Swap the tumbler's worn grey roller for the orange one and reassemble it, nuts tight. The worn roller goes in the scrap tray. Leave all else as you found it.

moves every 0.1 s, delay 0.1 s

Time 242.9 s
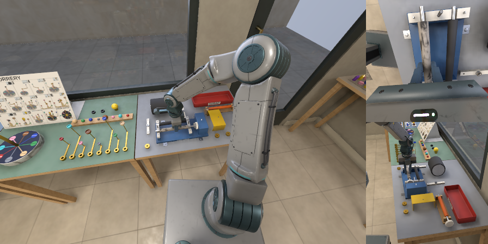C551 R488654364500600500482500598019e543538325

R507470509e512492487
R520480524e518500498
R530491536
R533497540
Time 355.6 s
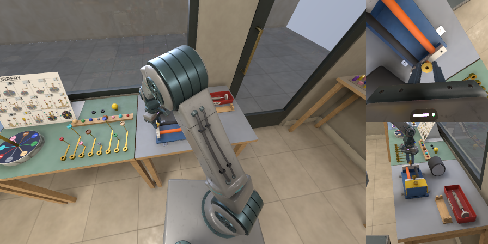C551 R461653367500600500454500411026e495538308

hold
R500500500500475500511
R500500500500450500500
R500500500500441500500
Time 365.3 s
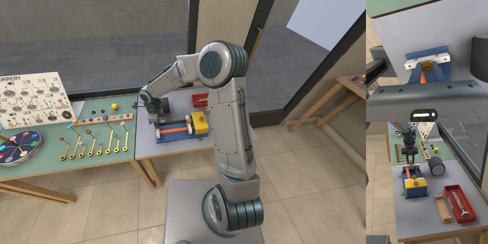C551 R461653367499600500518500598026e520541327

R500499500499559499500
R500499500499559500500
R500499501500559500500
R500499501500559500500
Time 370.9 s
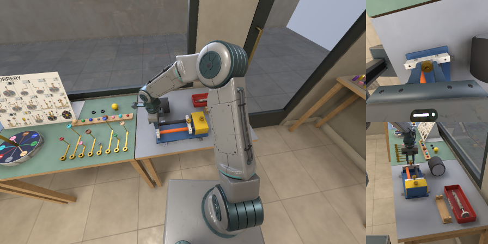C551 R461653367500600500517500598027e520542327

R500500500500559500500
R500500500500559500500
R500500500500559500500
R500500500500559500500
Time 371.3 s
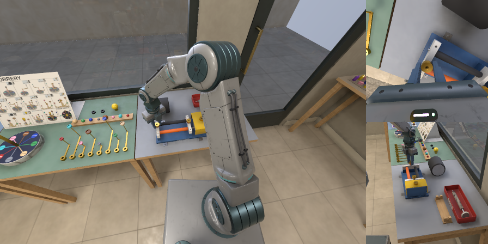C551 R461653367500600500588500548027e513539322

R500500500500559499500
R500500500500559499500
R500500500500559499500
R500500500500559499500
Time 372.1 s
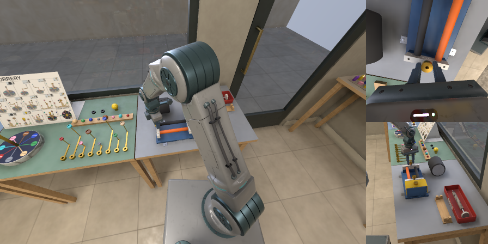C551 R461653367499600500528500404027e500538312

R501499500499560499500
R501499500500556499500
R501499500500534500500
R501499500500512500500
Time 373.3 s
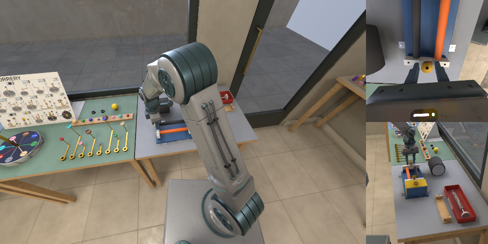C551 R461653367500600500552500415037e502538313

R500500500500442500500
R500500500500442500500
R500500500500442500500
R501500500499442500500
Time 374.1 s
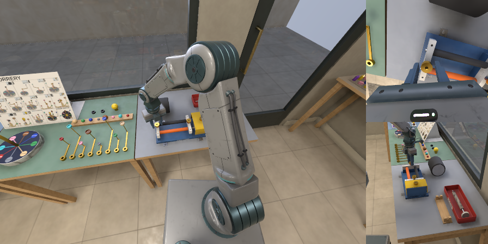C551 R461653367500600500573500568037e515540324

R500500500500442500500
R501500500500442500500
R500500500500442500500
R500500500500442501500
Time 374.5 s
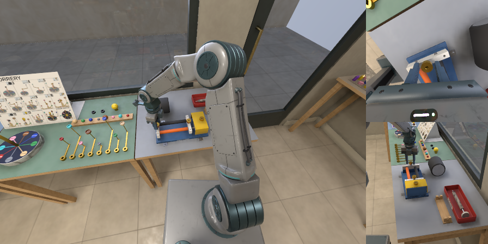C551 R461653367500600500494500600037e521543329

R500500500500442501500
R500500500500442500500
R500500500500441500500e517514516
R500500500500441500500
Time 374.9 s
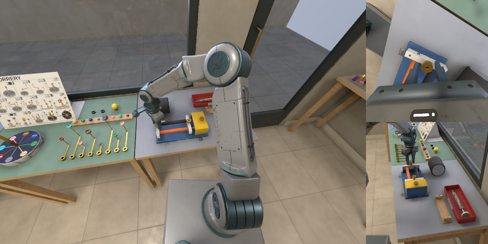C551 R461653367500600500419500559037e529547335

R501500500500442501500
R500500500500446501500
R500500500500466500500
hold
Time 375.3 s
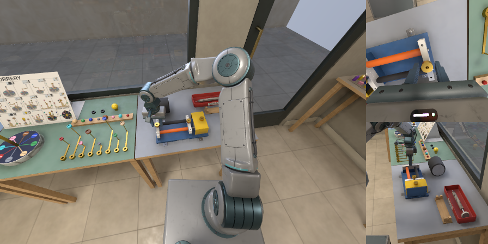C551 R461653367500600500401500490037e534552340

hold
R500500500500500500500
hold
hold
R500500500500524500463
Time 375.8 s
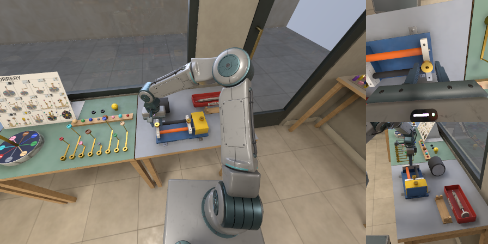C551 R461653367500600500401500488037e534552340

R500500500500547500500
R500500500500555500500
R500500499500555500500
R500500499500555499500e487489489
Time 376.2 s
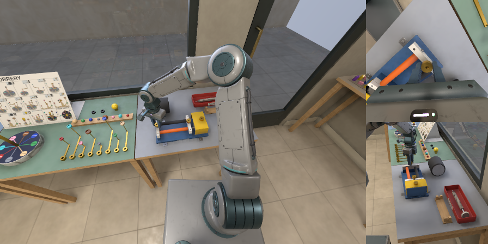C551 R461653367499600500420500560026e528547334

R500500499500555499500
R500500500500556499500
R500500500499556499500
R500500500500555500500
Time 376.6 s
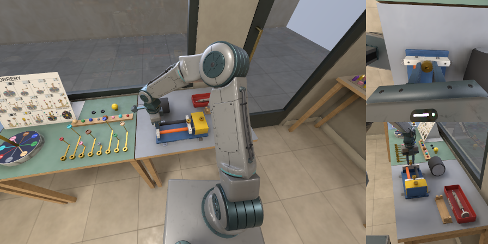C551 R461654367500600500491500600026e522543329

R500500500500555500500
R500500500500555500500
R500500500500555499500
R500500500500556499500
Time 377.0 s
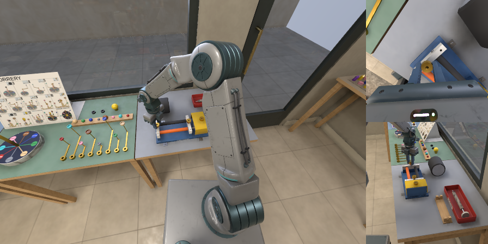C551 R461654367500600500568500573026e515540324

R500500500500556500500
R500500500500555500500
R500500500500553500500
R500500500500545499500
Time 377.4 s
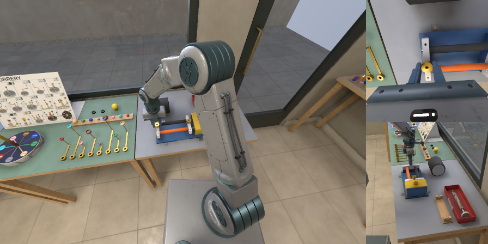C551 R461654367499600500600501499026e509538319

R500500501500537499500
R501500501500533500500
R501500501500532500500e495500496
R501500500500532499500
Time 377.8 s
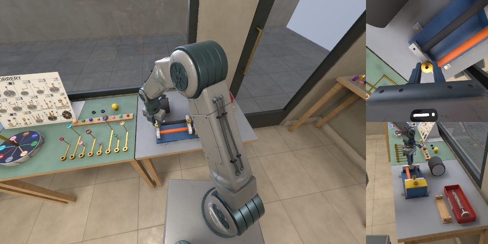C551 R461654367499600500586501449026e506538316

R501500500499532499500
R501499500499532500500
R501499500500532500500
R501499500500532499500
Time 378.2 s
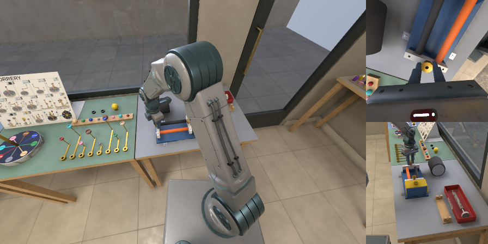C551 R461654367499600500552500415026e502538313

R501499500500533499500
R501499500500533499500
R501499500500532500500
R500500500500488500500
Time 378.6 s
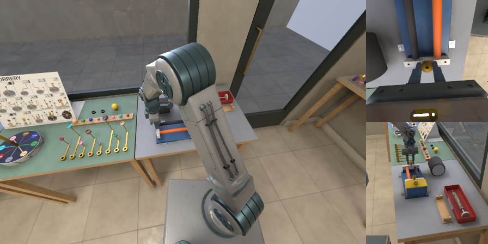C551 R461654367500600500508500400026e499538311

hold
hold
hold
hold
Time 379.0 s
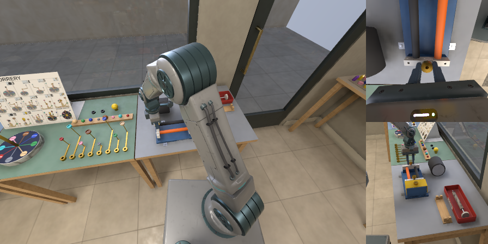C551 R461654367500600500528500404026e500538312

R500500500500498500540
R500500500500498500540
R500500500500499500540
R501500500500500500540
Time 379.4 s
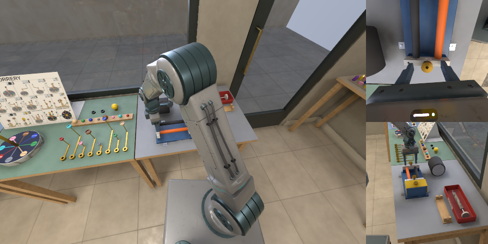C551 R461654367500600500529500404080e500538312

R501500500500500500530
hold
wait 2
R500497500
R500493500500501500500
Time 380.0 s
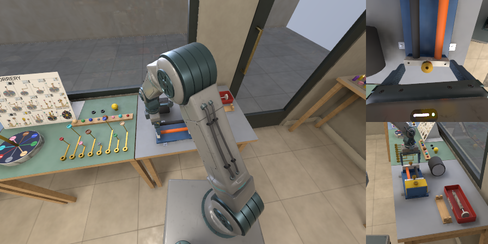C551 R461654367500600500529500404110e500538312

R500490500500502500500
R500487502500503500500
R499484512
R499481525500502500500
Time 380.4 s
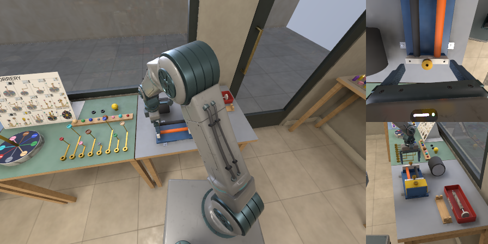C551 R461649368500600500526500403110e501536311

R499484538500503500500
R499487546500503500500
R498490549500502500500
R498493550500502500500
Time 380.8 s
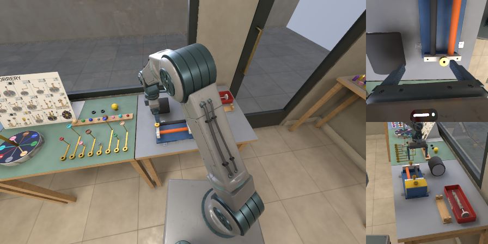C551 R461642385500600500522500403110e500543320

R498496550500503500500
R499498549
R499503541501502501500
R499509531501502501500
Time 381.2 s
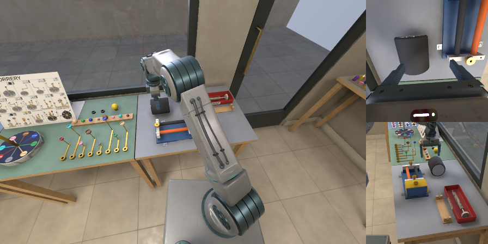C551 R460640406500600499519499402110e497557333

R500510517
R500509505
R499504500
hold
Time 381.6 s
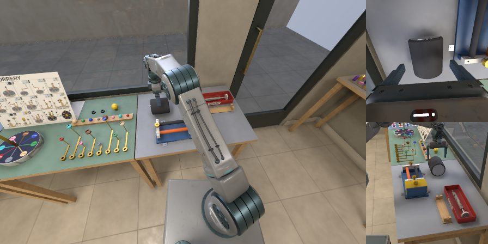C551 R460644412500600500518500402110e497562336

R500500500
hold
R500502500
R500513500
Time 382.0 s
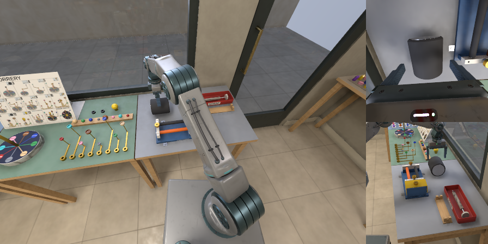C551 R460645412500600500518500402110e497562336

R501524500
R501529500
R501530500
R500526500
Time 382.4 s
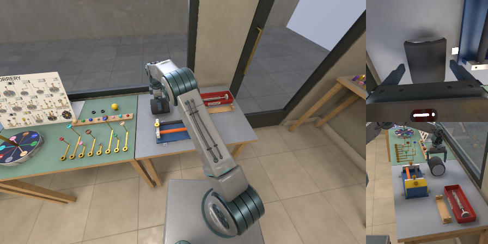C551 R460656412500600500518500402110e495566338

R500522500
R500516500
R501511500
R501506500
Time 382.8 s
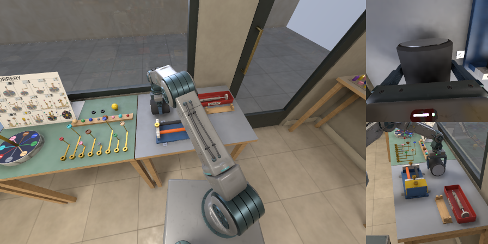C551 R460664412500600500518500402110e495569340

hold
hold
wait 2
R500499500500500499460
R500499500500500499460
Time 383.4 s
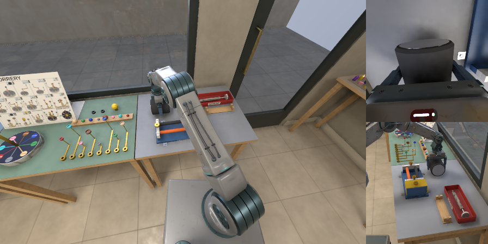C551 R460664412500600500518500402110e494570340

R500500500500500500460
R500498500500500501490
R499497500500500501490
R499492500500500501490
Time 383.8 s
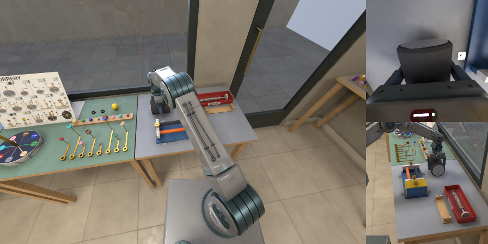C551 R460665412501600500518500402099e494570340

R500485498
R505475491
R511468483
R515463474
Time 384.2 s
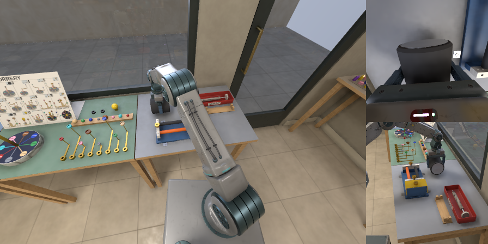C551 R462658408500600500518500402099e496562336

R518464467
R520467464
R522471462
R522475461
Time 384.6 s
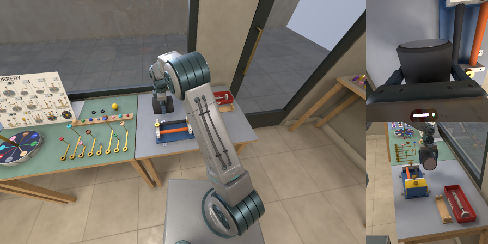C551 R471645394500600500518500402099e503544323

R523478460
R523484459
R523492460
R519507467499500499500
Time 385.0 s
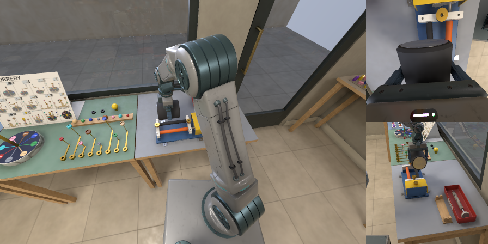C551 R480640376499600500518501402099e510532309

R513520478
R506524490
R502518497
R501511499
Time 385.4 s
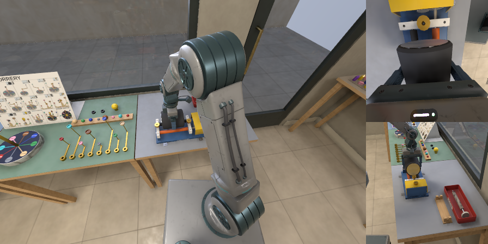C551 R484650370500600499518499402099e510533310

R500506499
R500501500
hold
hold
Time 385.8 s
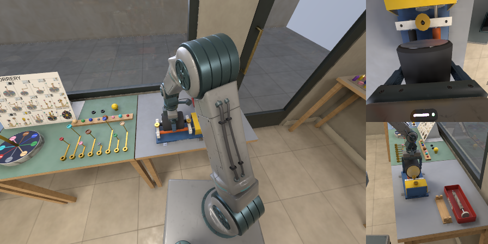C551 R484652371500600500518500402099e509534312

R500496500
hold
hold
hold
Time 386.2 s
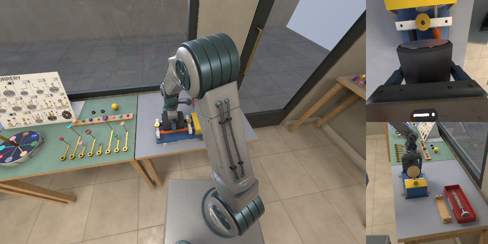C551 R484652371500600499518499402099e509534311

R500500500500500500511
hold
hold
hold
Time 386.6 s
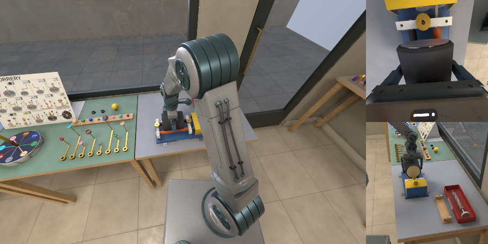C551 R484652371500600500518499402110e509534312

hold
hold
hold
hold
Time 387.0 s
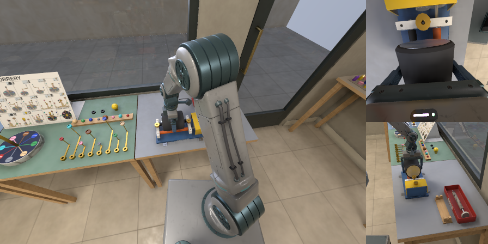C551 R484652371500600499518499402110e509534312

R500499499
R500494499
R500488500
R500480500
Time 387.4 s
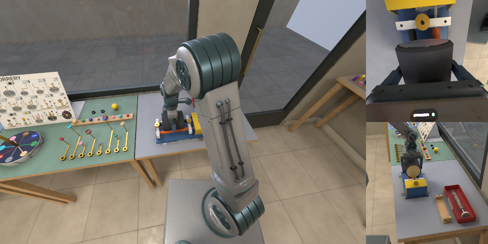C551 R483650371500600499518499402110e510533310

R500471500
R500460500
R502454498
R507460488
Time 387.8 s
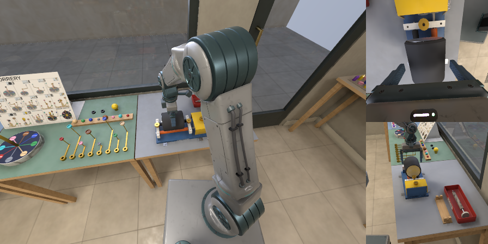C551 R484633370500600500518500402110e514528303

R512469476
R515476469
R515480468
R513485473500500500500
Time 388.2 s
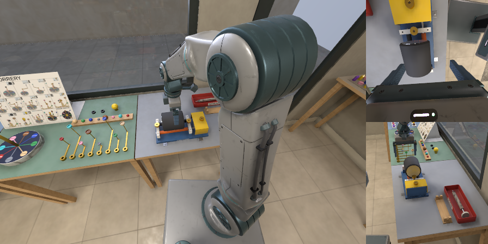C551 R490622358500600500518500402110e523521289

R509490480
R505495490
hold
hold
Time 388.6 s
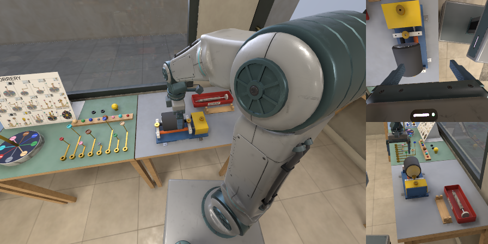C551 R492619353500600500518500402110e526520283

hold
hold
hold
hold
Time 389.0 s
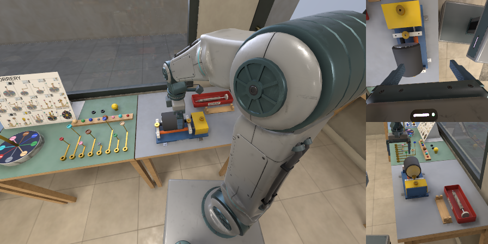C551 R492619353500600500518500402110e526520283

hold
hold
hold
hold
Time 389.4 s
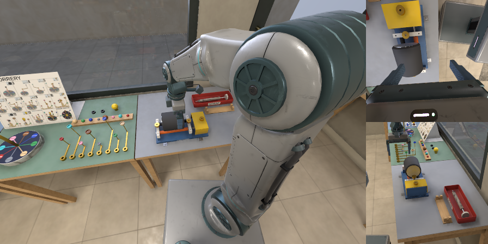C551 R492619353500600500518500402110e526520283

done
